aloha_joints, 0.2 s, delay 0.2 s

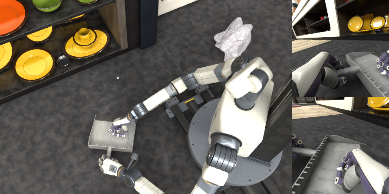R joints 40 8 -70 60 28 -25 69, 596 103 4, -4 59 -81, 100 7 0, 3, tips 17 32 107, 19 56 108, 6 44 71, -10 41 63, -21 40 57. L joints 5 38 -27 89 11 -12 62, 586 253 50, 43 -45 -78, -90 -22 -37, 20, tips 15 -28 125, 21 -64 125, 4 -62 125, -13 -58 122, -28 -59 109. Torso joints 10. Base. Camera 219 699 1731, 16 -45 -88, -94 -34 1
[0.095, 0.668, -0.474, 1.545, 0.186, -0.213, 1.079, 0.21, 0.015, -0.028, 0.125, 0.021, -0.064, 0.125, 0.004, -0.062, 0.125, -0.013, -0.058, 0.122, -0.028, -0.059, 0.109, 0.704, 0.141, -1.226, 1.044, 0.487, -0.437, 1.198, 0.03, 0.017, 0.032, 0.107, 0.019, 0.056, 0.108, 0.006, 0.044, 0.071, -0.010, 0.041, 0.063, -0.021, 0.040, 0.057, 0.010, 0.000, 0.000, 0.000]

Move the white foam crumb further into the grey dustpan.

[0.093, 0.666, -0.471, 1.544, 0.183, -0.213, 1.078, 0.06, 0.014, -0.035, 0.124, 0.021, -0.061, 0.125, 0.004, -0.061, 0.125, -0.013, -0.057, 0.121, -0.027, -0.060, 0.109, 0.705, 0.141, -1.225, 1.044, 0.487, -0.438, 1.198, 0.17, 0.016, 0.021, 0.107, 0.016, 0.070, 0.108, 0.007, 0.044, 0.072, -0.010, 0.041, 0.064, -0.021, 0.040, 0.057, 0.010, 0.000, 0.000, 0.000]
